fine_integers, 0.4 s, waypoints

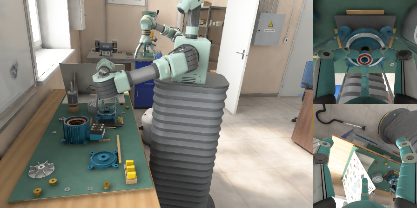R 333 -414 317, 0 0 -100, -23 97 0, 142, tips 0 -82 147, 71 41 147, -71 41 147. L 450 116 90, 0 0 -100, 75 -66 0, 29, tips 0 23 132, 19 -11 132, -19 -11 132. Base. Camera 66 1212 576, 9 -93 -36, -99 -12 6
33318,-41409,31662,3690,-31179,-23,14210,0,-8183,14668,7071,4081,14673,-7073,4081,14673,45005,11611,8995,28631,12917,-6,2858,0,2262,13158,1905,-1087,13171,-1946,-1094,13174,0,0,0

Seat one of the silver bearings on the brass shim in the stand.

33298,-41421,31631,3683,-31177,82,14210,0,-8180,14669,7068,4079,14675,-7068,4078,14675,45072,11666,8237,28576,13084,-17,1401,0,1804,12988,1207,-704,12779,-1168,-675,12769,1,0,0
